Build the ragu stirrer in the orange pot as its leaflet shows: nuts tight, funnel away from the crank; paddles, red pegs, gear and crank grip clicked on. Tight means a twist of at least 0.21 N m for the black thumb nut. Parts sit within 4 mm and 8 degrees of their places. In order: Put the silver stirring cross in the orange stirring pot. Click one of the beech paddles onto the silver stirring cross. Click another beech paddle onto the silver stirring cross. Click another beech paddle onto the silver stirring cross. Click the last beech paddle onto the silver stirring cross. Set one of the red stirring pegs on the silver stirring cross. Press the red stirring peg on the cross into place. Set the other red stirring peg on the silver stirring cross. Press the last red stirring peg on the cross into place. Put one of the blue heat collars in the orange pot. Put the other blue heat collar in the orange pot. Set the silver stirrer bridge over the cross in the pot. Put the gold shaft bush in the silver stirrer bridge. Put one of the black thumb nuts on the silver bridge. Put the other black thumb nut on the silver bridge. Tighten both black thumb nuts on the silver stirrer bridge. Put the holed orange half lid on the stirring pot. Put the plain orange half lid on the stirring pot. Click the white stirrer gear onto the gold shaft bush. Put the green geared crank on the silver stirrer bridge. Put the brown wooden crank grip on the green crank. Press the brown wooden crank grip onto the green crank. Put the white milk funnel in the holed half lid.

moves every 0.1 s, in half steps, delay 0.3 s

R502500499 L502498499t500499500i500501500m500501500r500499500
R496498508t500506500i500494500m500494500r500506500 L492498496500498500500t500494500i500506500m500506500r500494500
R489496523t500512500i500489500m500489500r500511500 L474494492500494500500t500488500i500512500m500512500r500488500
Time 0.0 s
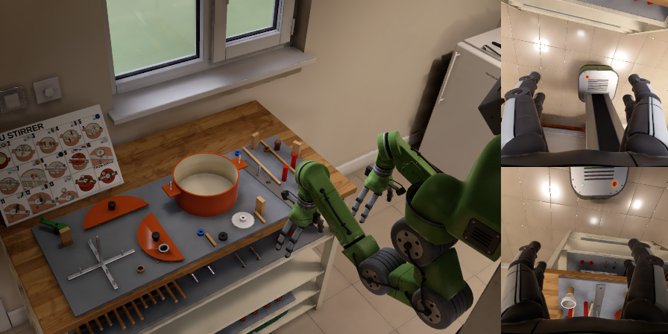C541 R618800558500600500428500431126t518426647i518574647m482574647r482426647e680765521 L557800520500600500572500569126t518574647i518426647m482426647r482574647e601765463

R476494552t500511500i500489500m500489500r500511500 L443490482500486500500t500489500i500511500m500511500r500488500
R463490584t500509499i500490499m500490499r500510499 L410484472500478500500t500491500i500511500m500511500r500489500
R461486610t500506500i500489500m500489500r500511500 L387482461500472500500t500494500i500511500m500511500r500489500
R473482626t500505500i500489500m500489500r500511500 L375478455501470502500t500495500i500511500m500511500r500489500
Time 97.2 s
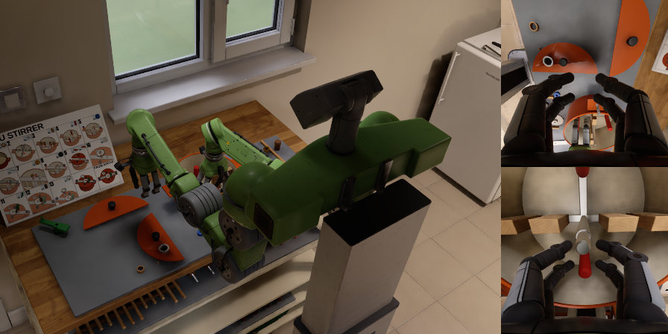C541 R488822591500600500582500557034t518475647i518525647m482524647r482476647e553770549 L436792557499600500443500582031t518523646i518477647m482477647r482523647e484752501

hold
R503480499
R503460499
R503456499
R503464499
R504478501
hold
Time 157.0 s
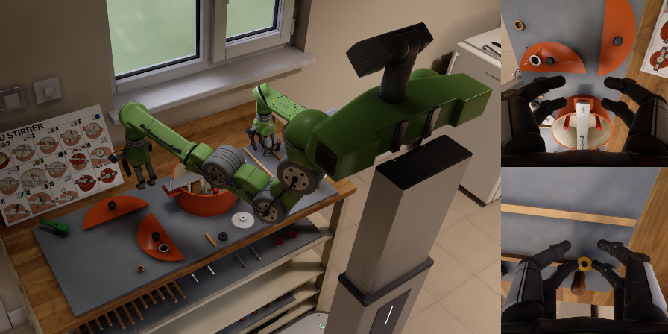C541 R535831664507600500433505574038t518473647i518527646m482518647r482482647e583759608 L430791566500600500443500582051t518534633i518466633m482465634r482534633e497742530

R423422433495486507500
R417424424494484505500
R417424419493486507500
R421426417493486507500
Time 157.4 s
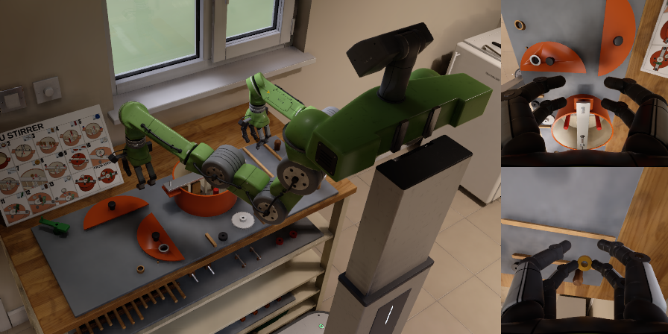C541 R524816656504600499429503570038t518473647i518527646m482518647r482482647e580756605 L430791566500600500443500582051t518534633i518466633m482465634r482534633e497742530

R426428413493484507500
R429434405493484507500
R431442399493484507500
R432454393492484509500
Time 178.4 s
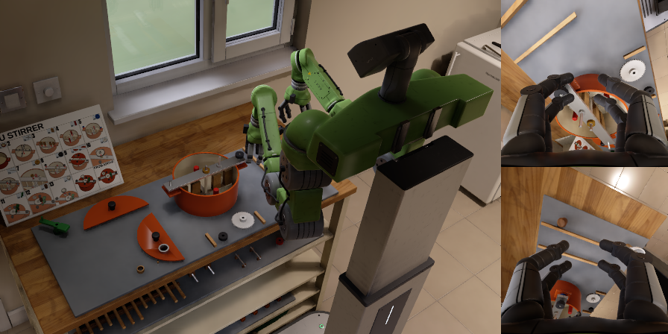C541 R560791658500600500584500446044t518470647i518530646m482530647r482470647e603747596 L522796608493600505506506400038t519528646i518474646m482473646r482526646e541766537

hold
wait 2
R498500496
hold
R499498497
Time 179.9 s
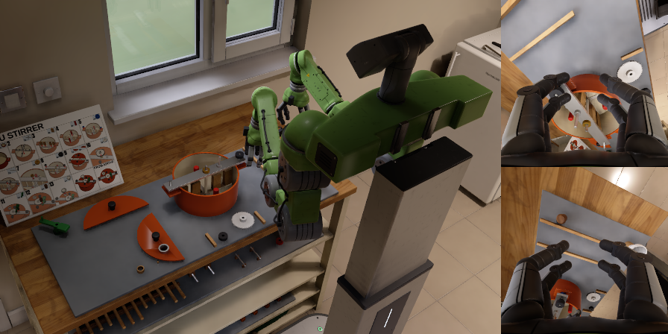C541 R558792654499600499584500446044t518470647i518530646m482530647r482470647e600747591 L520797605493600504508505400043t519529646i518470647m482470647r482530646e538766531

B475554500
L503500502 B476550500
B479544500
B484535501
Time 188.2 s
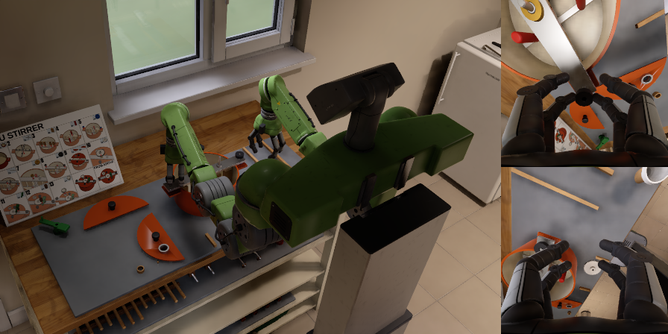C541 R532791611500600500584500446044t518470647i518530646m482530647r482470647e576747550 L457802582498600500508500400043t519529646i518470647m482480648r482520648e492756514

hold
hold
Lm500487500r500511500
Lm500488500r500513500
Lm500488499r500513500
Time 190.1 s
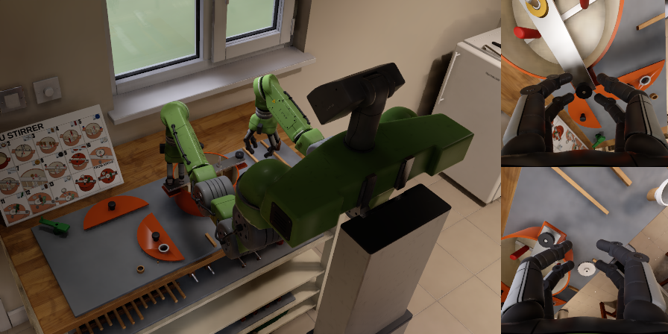C541 R526792613500600499597500476034t518475647i518525646m482525647r482475647e573745552 L456799582498600500515501401034t519525647i518475647m482476647r482524647e492756514

R451508522502410501500t500498501i500503501m500504501r500496501 L491496496501468498500
R464508517501432503500t500498501m500503501 L496500495500486500500
R477506509502456504500 L501498496500496500500
R491504503503478502500i500502501r500498501
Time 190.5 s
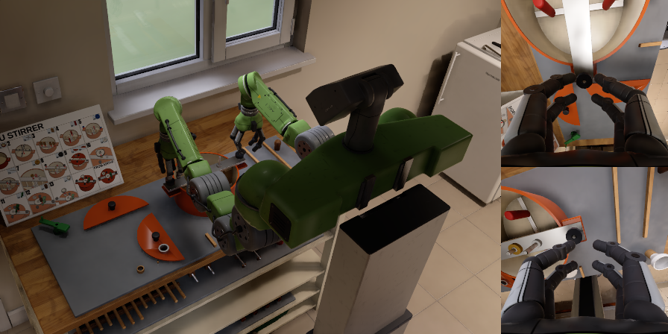C541 R515794619501600499589499545024t518480645i518520645m482519645r482481645e564741559 L452796582500600500548500412027t519522646i518479646m482479646r482521647e489753516

R498500499502494501500
hold
L501498498
hold
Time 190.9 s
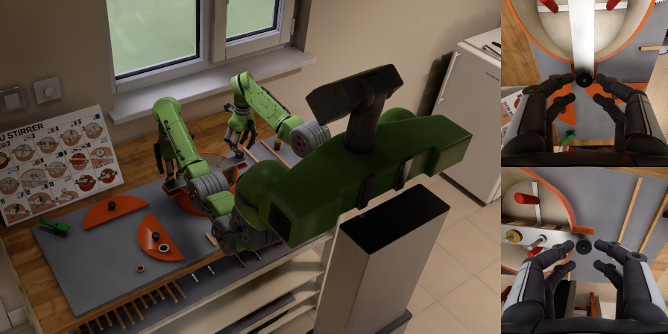C541 R510796621501600500573500568030t518478647i518523646m482522647r482477646e560739562 L452796581500600500552500414029t519523647i518477646m482478647r482522647e488754516

hold
hold
hold
hold
L502498497
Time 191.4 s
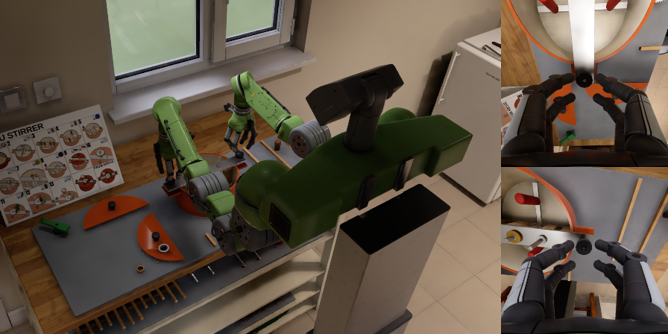C541 R510796621500600500573500568030t518478647i518523647m482523647r482477647e560739562 L452796581500600500551500414029t519523647i518477646m482478647r482522647e488753516

hold
L502498497
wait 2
R502504497500486500500 L502502497500488500500
R502514497500468500500e498520503 L502506497500472500500e498500503
R502526497500446500500e498542503 L501514496500450500500e499496502
R502536497500432500500 L501522496500430500500
R502532497500442500500 L502528497502422501500
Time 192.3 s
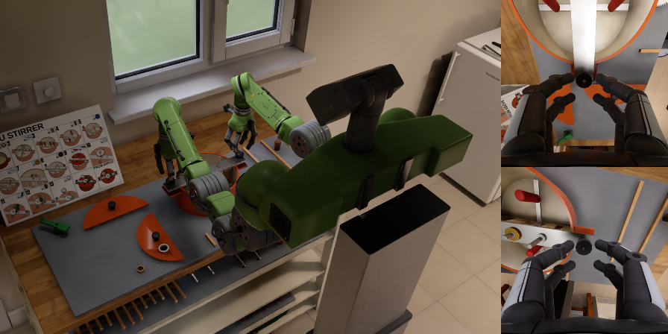C541 R510797621500600500568500573030t518478647i518523647m482523647r482477647e560739562 L452797581500600500557500418029t519523647i518477646m482478647r482522647e488754516

R501522496502460501500 L501528498502426501500
R502510497502480501500 L502522497500444500500
R501502498 L502514497500464500500
L502506497500482500500
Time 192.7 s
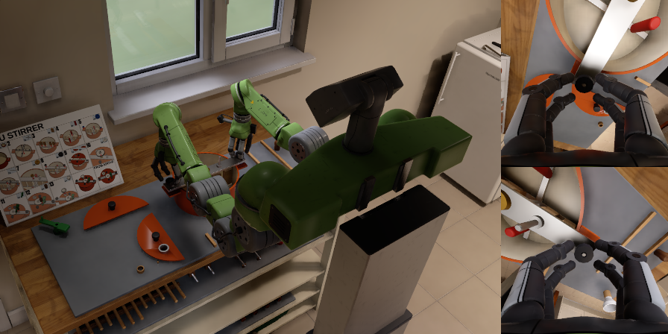C541 R510804621500600500532500595030t518478647i518523647m482523647r482477647e560745562 L452802581500600500590500456029t519523647i518477646m482478647r482522647e489757515

hold
hold
hold
Rt500506500i500494500m500494500r500506500 Lt500495500i500505500m500506500r500494500
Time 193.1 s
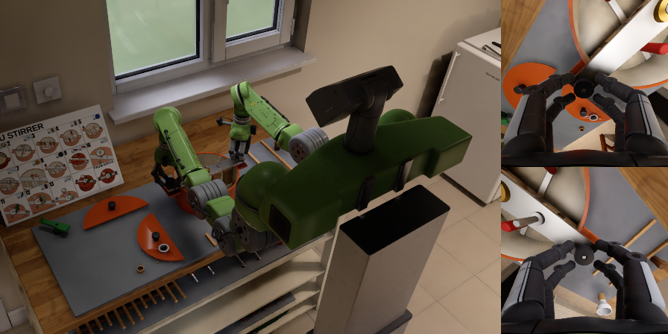C541 R510805621500600501526500596030t518478647i518523647m482523647r482477647e560746562 L452805581500600500598500479029t519523647i518477646m482478647r482522647e489760515

Rt500511500i500489500m500489500r500511500 Lt500489500i500511500m500511500r500488500
Rt500511500i500488500m500489500r500512500 Lt500491500i500509500m500508500r500492500
Rt500509496i500487495m500487495r500513495 Lt500491497i500513495m500514495r500486495
Rt500519490i500472485m500472485r500528485 Lt500481490i500529485m500529484r500471484
Rt500523488i500469482m500468482r500533481
R502496497499524502500 L504496498502526501500t500482491i500530484m500523487r500479489
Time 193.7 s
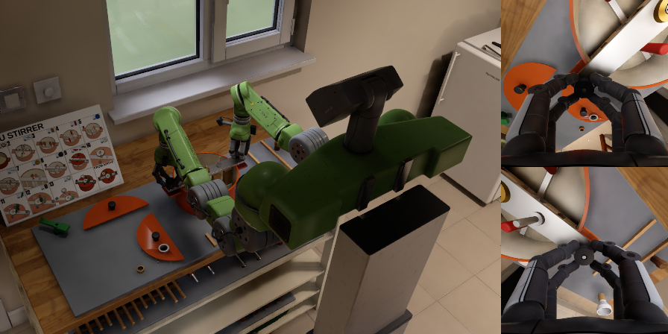C541 R510805621500600500526500596012t518487647i518515647m482514647r482485647e560746562 L452805581500600500598500478013t519514647i518485647m482486647r482514647e489760515

R502494497499570502500t499520489i500471483m500471482r500530482 L504494498502570501500t499480489i500532480m500527484r500476486
R502494497500602500500t498518490i500473484m500474483r500528483 L502494497500600500500t499478488i500534478m500531480r500470480
R499494497500610500500t498512494i500480489m500481489r500521489 L504494498500610500500i500533479m500528481r500471481
R499494497500612500500t498511495i500482491m500483491r500519491 L504494498500614500500t498483491i500530482m500524485r500474484
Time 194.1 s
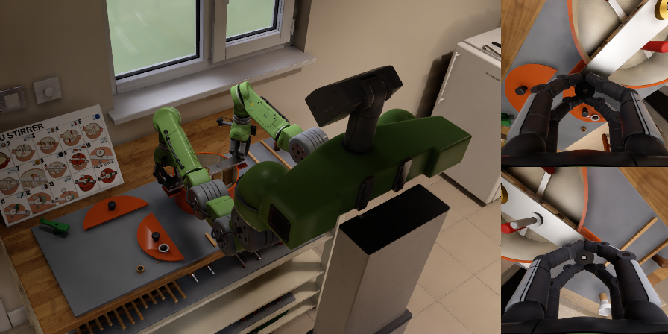C541 R510805621500600500533500594000t520495644i518506643m482505643r482494643e561746562 L452805581500600500596500471002t519508644i518490645m482494643r482505643e489760515

R501494498502612501500t498508496i500485493m500486493r500515493 L505492496500614500500t498486493i500527485m500520488r500477487
R501496498501612498500t498506497i500488495m500489495r500513494 L505494496500614500500t498490495i500523488m500517491r500480490
R501496498501612498500t498504499i500492497m500492497r500509497e493502507 L505494496500612500500t498492496i500520491m500514493r500484493e498492503
R501496498500614500500t498502499i500495498m500495498r500506498 L505494496500612500500t498495498i500516494m500509496r500489496
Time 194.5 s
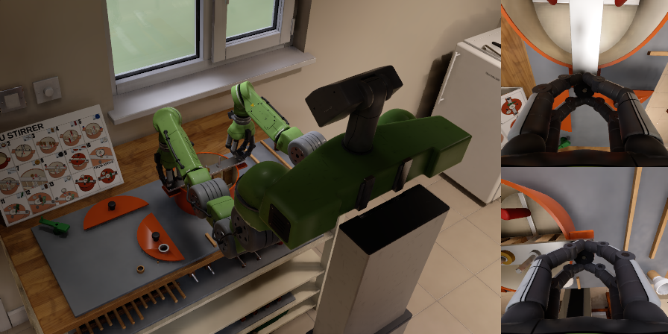C541 R510805621500600499590501543000t520495644i518506644m482505644r482494644e560750562 L452806581500600500547500412000t521503643i518491644m482498642r482504643e489758514

R501498498502614501500t498500500i500496499m500497499r500504499 L505496496500614500500t498498499i500512496m500505498r500493497
R503498499500612500500t499499500i500497499m500498499r500502499 L505496496498614499500t498499500i500510497m500502499r500496498
R503498499500612500500i500498500m500499500r500501500 L503498495498612499500t498500500i500507498m500501500r500498499
R503498499500612500500t499499500i500499500r500501500 L503498495500612500500t498501500i500506498m500499500r500499500
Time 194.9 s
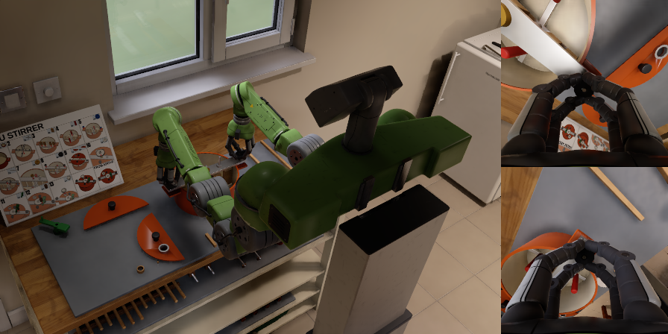C541 R510805621500600500592500461000t520494645i518508645m482507645r482493645e560753562 L452805581500600500466500406000t521504644i518490646m482497644r482505644e489756514

R503498499501612498500t499498501i500499500m500500501r500499500 L505498493500614500500t498501500i500504498m500498500r500501500
R503500499501612498500 L502498494500614500500t498502501i500503499m500497501
R504500498500612500500i500499500r500499500 L502498494500612500500r500501500
R504500498500614500500i500499500m500501500 L502498494500612500500i500502500r500502501
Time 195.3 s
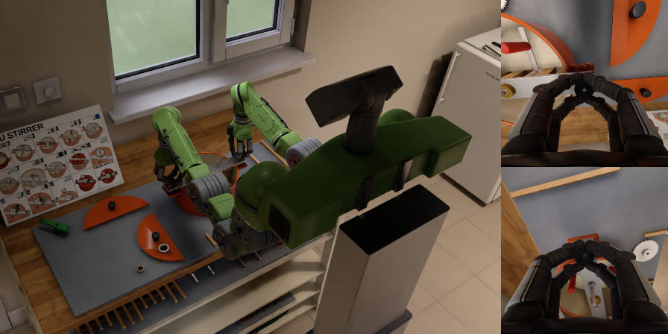C541 R510805621499600500532500405000t520493645i518509646m482508646r482493646e560757563 L452805582500600500407500463001t520506645i518490646m482496645r482506645e489753514

R503500499500612500500t499499500 L501498496500614500500m500496501
R504500498500612500500i500500501 L499498494502614501500t498502500i500501500
R504500498500612500500r500499500 L499498494502612501500
R502500497500612500500 L499498497500612500500
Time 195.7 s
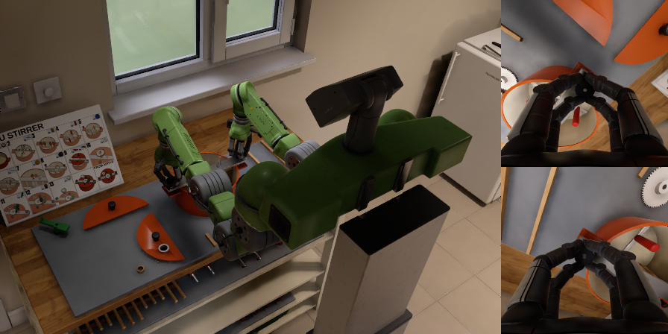C541 R510805621500600500450500413001t520492646i518509646m482508646r482492646e559760563 L452805581501600500411501545001t520508646i518490646m482495645r482507645e490749514

R502500497500612500500r500499501 L499498497500612500500r500501501
R502500497500612500500 L499498497502612501500
R502500497500612500500i500501500 L501500498502612501500m500498501
R502500497500612500500 L501500498500612500500
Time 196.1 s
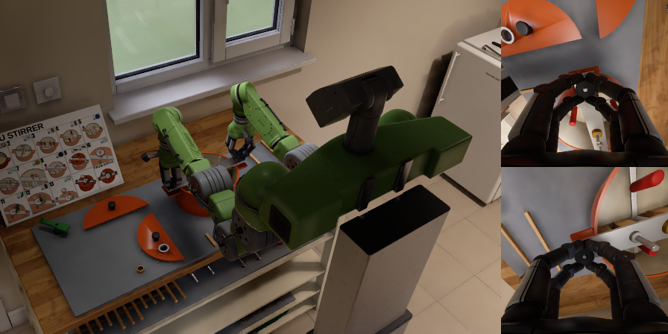C541 R510805621500600500402500480002t519491646i518509646m482508646r482492645e558763564 L452805581500600500475500597002t520508646i518490647m482493645r482508645e490745513

R502500497500612500500 L501500498500612500500
R502500497500612500500 L502500497500612500500t499501501
R502500497500612500500 L502500497500612500500
R502500497500586500500 L504500498500588500500
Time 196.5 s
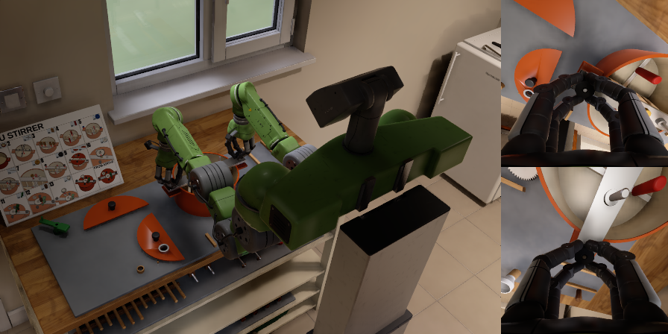C541 R510805621500600500420500559002t519491646i518509646m482508646r482492646e558764564 L452805581500600500555500583002t520509646i518490647m482492645r482508646e490741513

R502500497500542500500 L504500498500542500500
hold
hold
Rr500499500 L502500497501500498500i500501499r500501500
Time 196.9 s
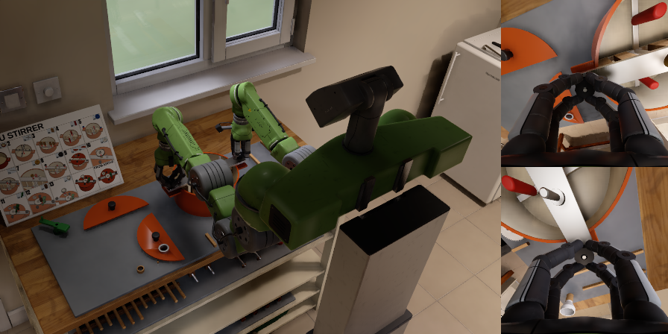C541 R510805621500600500484500599002t519491646i518509646m482508646r482492646e558766565 L452805581500600500598500521002t520508646i518490647m482492646r482508646e490740513

Rt499496501i500503501m500504501r500496501 Lt499504501i500498500m500496501r500504501
Rt499492501i500508501m500509501r500491501 Lt499509501i500493500m500491501r500509501
Rt499489501i500511501m500512501r500488501 Lt499512501i500490500m500488501r500512501
Rt500491500i500511500m500511500r500489500 Lt499510500i500490500m500489500r500510500
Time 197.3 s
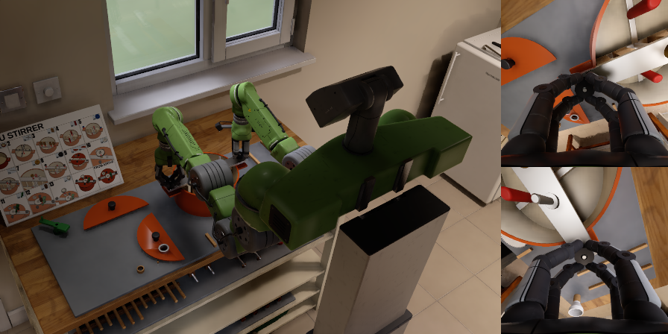C541 R510805621500600500489500599002t519491646i518509646m482508646r482492646e558766565 L452805581500600500599500516003t520508646i518490647m482492646r482508646e490740513

Ri500507500m500506500 Lm500493500
Rt500498500i500503500r500497500 Li500498500m500497500
Lr500501500
R502496497500492500500 L501498498500492500500e499510504
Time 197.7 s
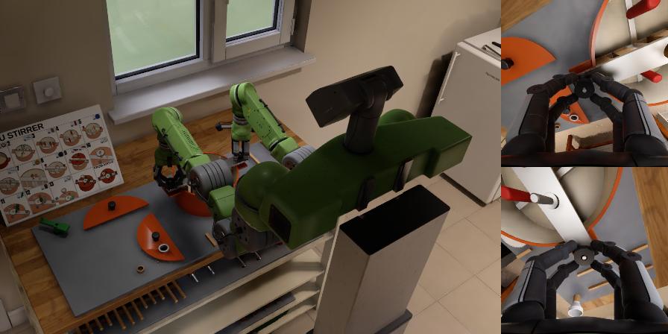C541 R510805621500600500489500599022t518481647i518518647m482519647r482481647e558766565 L452805581501600500599499516022t519520647i518481647m482482647r482519647e490740513

R501496498500454500500 L501498498500454500500t500499500e498536506
R501498498500412500500 L502498497500412500500
R502498497500392500500 L502498497500392500500
R505498496500388500500 L502498497499388502500
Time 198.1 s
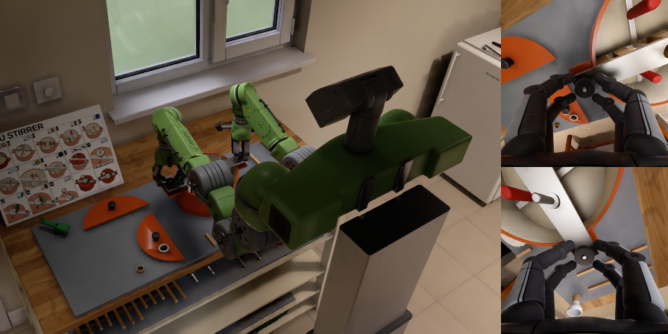C541 R510805621500600500486500599027t519479647i518521647m482521647r482478647e558766565 L452805581500600500598500519027t518522647i518479647m482479646r482521647e490741513

R504496498500388500500 L502500497499388502500
R502498497500388500500 L503498499500388500500
R501498498499388502500 L501498498500388500500
R501498498500388500500 L501498498500388500500
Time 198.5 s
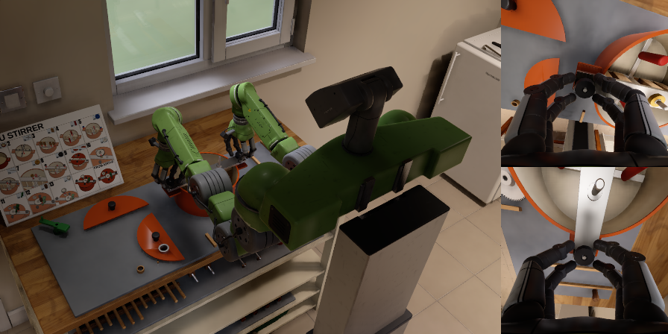C541 R510805621500600500423500564027t518479647i518521647m482521647r482478647e558765564 L452805581500600500560500580026t518521647i518479647m482479646r482521647e490748513

R502496497500390500500 L502500497500390500500
R502498497500388500500 L502498497500388500500
R502498497500388500500 L501498496500388500500
R501498498502388501500 L501498498500388500500
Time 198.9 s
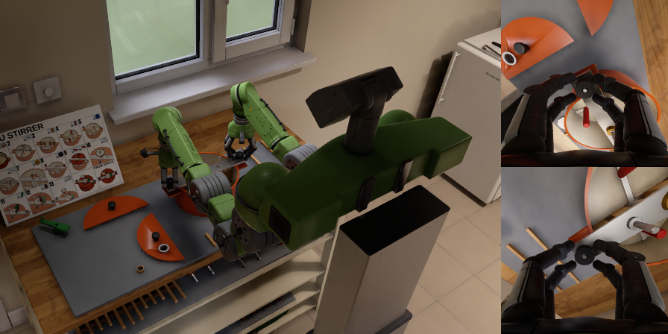C541 R510805621500600500401500485027t518479647i518521647m482521647r482478647e558763564 L452805581500600500480500598026t518521647i518479647m482479646r482521647e489753514

R502498497500388500500 L501498498500388500500
R504498498500388500500 L501498498500390500500
R501498498502390501500 L502500497500390500500
R502498497502388501500 L502498497500388500500
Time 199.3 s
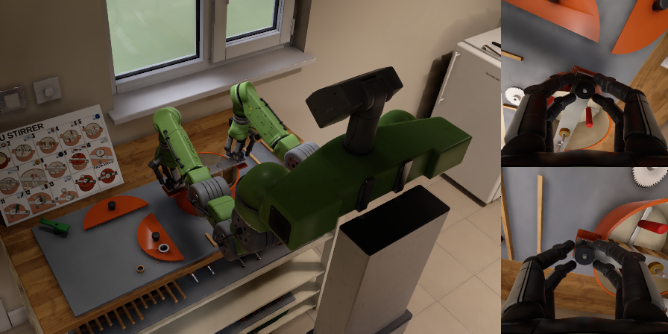C541 R510805621500600500446500416027t518479647i518521647m482521647r482478647e559761564 L452805581500600500413500550026t518521647i518479647m482479646r482521647e489757514

R502498497500388500500 L501498498500388500500
R502498497500390500500 L501498498500388500500
R501498498500388500500 L502498497500388500500
R501498498502388501500 L502498497500390500500
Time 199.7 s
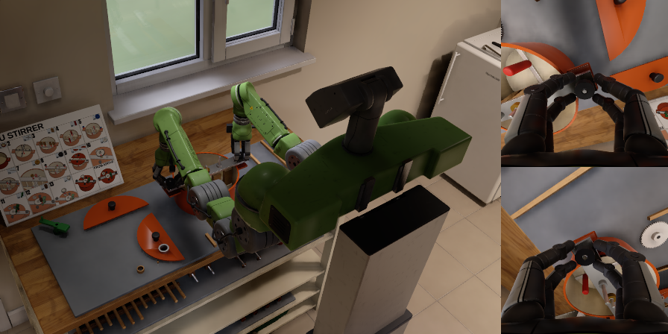C541 R510805621499600500527500404027t518479647i518521647m482521647r482478647e559758563 L452805581500600500405500469026t518521647i518479647m482479646r482521647e489760515

R502498497502388501500 L502498497500388500500
R502498497500388500500 L502496497500388500500
R501496498500388500500 L502498497501388498500
R501498498502388501500 L499498497501388498500
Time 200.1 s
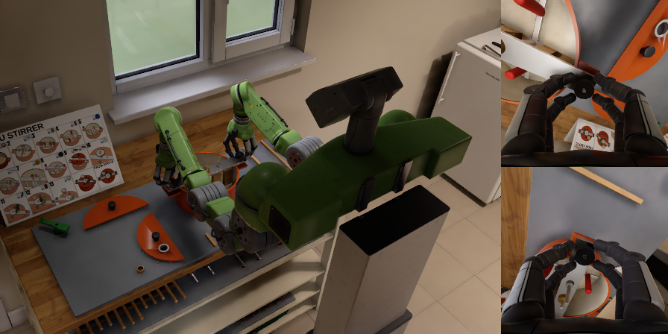C541 R510805621500600500590500456027t518479647i518521647m482521647r482478647e560755563 L452805581500600500460500408026t518521647i518479647m482479646r482521647e489763516

R502498497502390501500 L499498497500390500500
R502498497500390500500 L502498497500390500500
R502498497500388500500 L502498497500388500500
R502498497500396500500e498490503 L502498497500396500500e498498503
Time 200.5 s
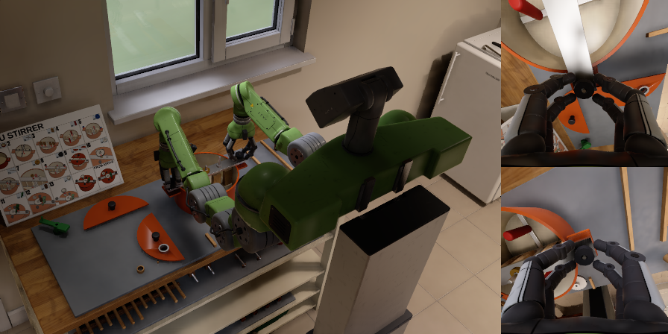C541 R510805621500600500593500538027t518479647i518521647m482521647r482478647e560751562 L452805581500600500542500409026t518521647i518479647m482479646r482521647e488765516

R503498499500436500500 L502496497500434500500
R501500498500476500500
hold
R502498497
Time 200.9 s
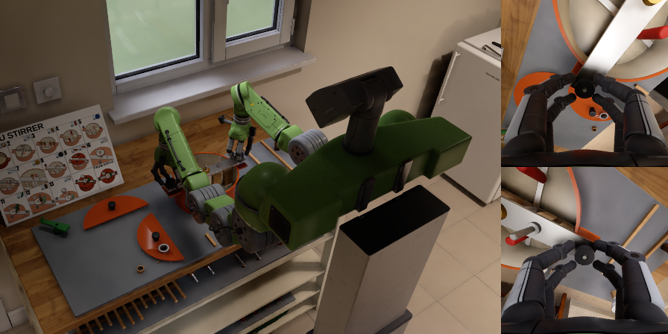C541 R510805621500600500536500593027t518479647i518521647m482521647r482478647e560748562 L452805581500600500595500468026t518521647i518479647m482479646r482521647e488766516

hold
Rt500503500i500497500m500497500r500503500 Lt500497500i500503500m500502500r500497500
Rt500509500i500492500m500492500r500509500 Lt500492500i500508500m500508500r500492500
Rt500503499i500495499m500495499r500505499 Lt500497499i500505499m500504499r500495499
Rt500514494i500479491m500479491r500521491 Lt500486495i500520492m500521492r500480492
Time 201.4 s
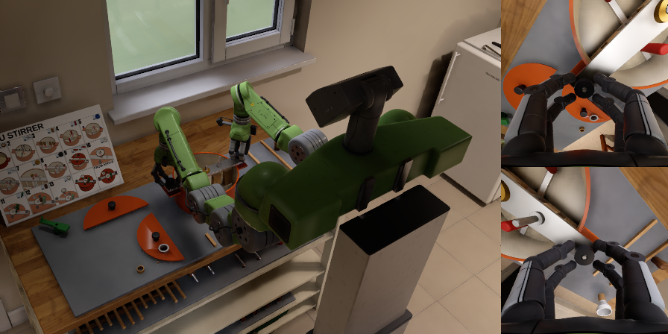C541 R510805621500600500526500597027t518479647i518521647m482521647r482479647e560747562 L452805581500600500598500478025t518521647i518479647m482479646r482521647e488765516

Rt500504500i500497500m500497500r500504500 Lt500496500i500503500m500503500r500497500
Rt500501502i500504502m500503502r500497502 Li500497502m500501502r500502502
Rt500506497i500488495m500488495r500513494 Lt500493497i500514495m500511496r500487495
Rt500520488i500468481m500469481r500532480 Lt500480488i500532480m500530482r500468481
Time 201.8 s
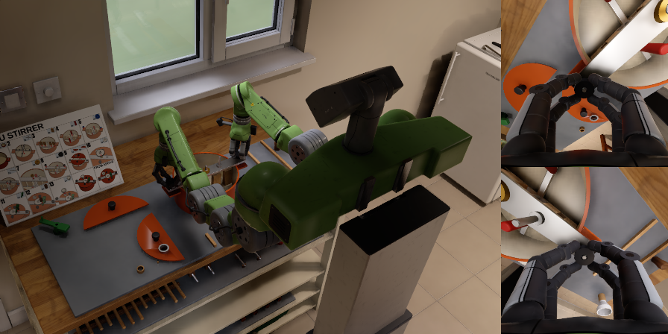C541 R510805621500600500526500597007t519488644i518511644m482510644r482489644e560747562 L452805581500600500598500478007t518511645i518488645m482490644r482511644e488765516

R501500498500508500500t500521487i500467480m500469480r500532480 L502500497500506500500t500480488i500534479m500531480
R501496498500548500500t499517491i500473485m500475486r500526486 L502498497500546500500t499486492i500525486m500522487r500479488
R501496496500590500500t499520488i500469480m500474484r500524486 L504496498500588500500t499485492i500528484m500522487r500482490
R501496496502608501500t498523485i500465476m500468478r500528482 L502496497502608501500t499483491i500529483m500526484r500474484
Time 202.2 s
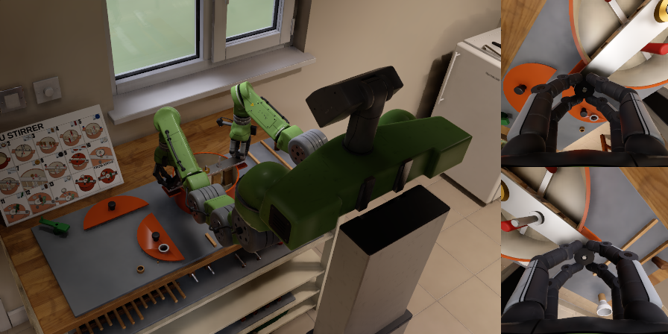C541 R510805621500600500527500596004t519490644i518510644m482508643r482492643e560748562 L452805581500600500597500477003t519509644i518489645m482492644r482507643e488765516

R499496497502612501500t498526483i500461472m500465474r500531478 L504494498502614501500t499481489i500532480m500528482r500472482
R499496497500614500500i500462472 L505494496500614500500
R499494497500614500500r500532477 L505494496500612500500t498484491i500530482m500524485r500475485
R498492499502612501500t498523486i500465475m500468476r500534475 L505494496500612500500t498486493i500528484m500522487r500477487
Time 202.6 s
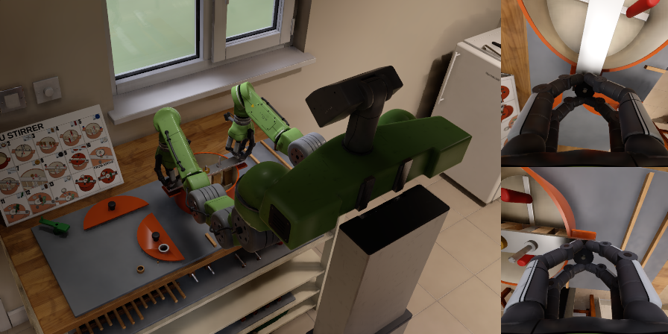C541 R510806621500600500579500561002t520491643i518509644m482506643r482495642e560751562 L452806581500600500565500424000t520505643i518492644m482496642r482504642e488765516

R500492500502612501500t498522487i500466476m500469477r500533477 L505494496500614500500t498488494i500526486m500519489r500479489
R500492500500614500500i500466477m500469478r500531478 L505496496500614500500t498489495i500524488m500518490r500481490
R502492501500614500500t498520488i500467478m500470479r500530479 L505496496500614500500t498491496i500522490m500515492r500484492
R502494501500614500500t498519489i500469480m500472481r500528481 L503496495500612500500t498493497i500518492m500511494r500487494
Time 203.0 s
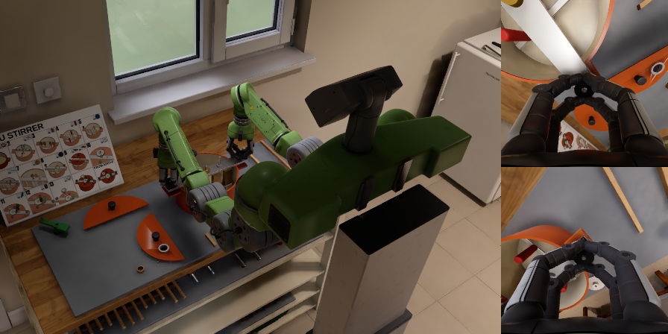C541 R510806621500600500598500481000t520494642i518506643m482503642r482496642e560755562 L452806581500600500486500401000t521504643i518491644m482497643r482504643e488764516

R502494501502614501500t498517490i500471482m500474483r500526483 L503498495500612500500t498496498i500514494m500508496r500491496
R503494499502612501500t498516492i500472484m500476485r500524485 L503498495501612503500t498498499i500510496m500504498r500495498
R503494499500612500500t498515492i500474485m500478486r500523486 L502498494502612501500t498500500i500508498m500502500r500497500
R504494501500614500500t498514493i500475487m500479488r500522488 L502498494500614500500t498501500i500505498m500500501r500499500
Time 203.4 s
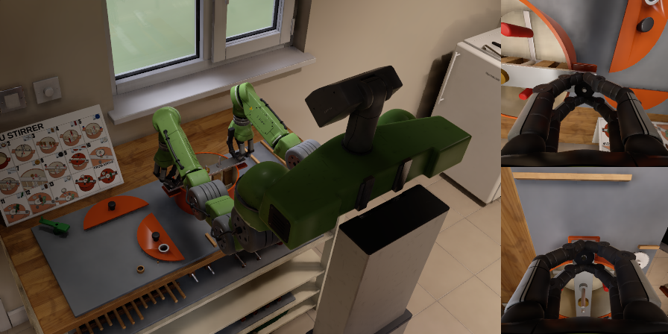C541 R510806621500600499551500414000t520495643i518507643m482503642r482497642e559758563 L452805582501600500417501445000t521505644i518491645m482496644r482505644e488761515

R504494501500614500500t498513493i500477488m500481489r500520489 L502498494500614500500t498501500i500504499m500499500r500499500
R504496501500614500500t498511495i500479490m500483491r500518491 L502500494502614501500i500503499m500499500r500501500
R506496499500614500500t498509496i500482492m500485493r500515493 L499500494502614501500t498501501i500502500m500498501r500501501
R506496499500614500500t498508497i500484493m500488494r500513494 L501500496499612502500t498502501m500497501
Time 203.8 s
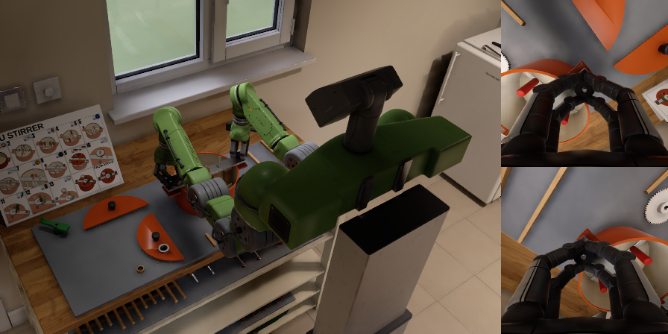C541 R509806621500600500470500405000t520494644i518507644m482503643r482496643e559761563 L452805582501600500403501525000t520507645i518490646m482495645r482506645e489758515

R504498498500614500500t498506497i500487494m500490495r500510495 L501500496499612502500i500501500r500502501e500474500
R504498498500614500500t498504498i500490496m500494497r500507497 L501500496500612500500m500497501
R505498496500612500500t498502500i500493498m500497499r500504499 L501500496500612500500m500497501
R505498496500614500500t498501500i500495499m500499500r500502500 L499500497502612501500r500502501
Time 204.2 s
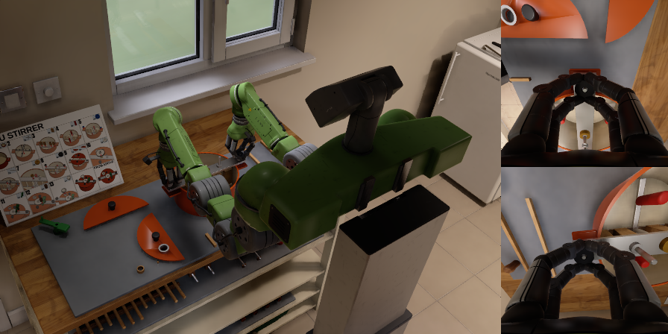C541 R509805621500600500409500459000t520494645i518508645m482504644r482495644e558763564 L452805581500600500455500589001t520507645i518490646m482494645r482506645e489755514

R502498497500614500500t498500500i500497499m500500501r500501500 L501500498503612499500
R502500497500614500500i500498499m500501500r500499500 L501500498500612500500t499502501i500501500
R502500497500614500500t498499500m500502500e499502504 L501500498500614500500m500498501e497490505
R502500497500612500500i500499500r500498501 L501500498500614500500
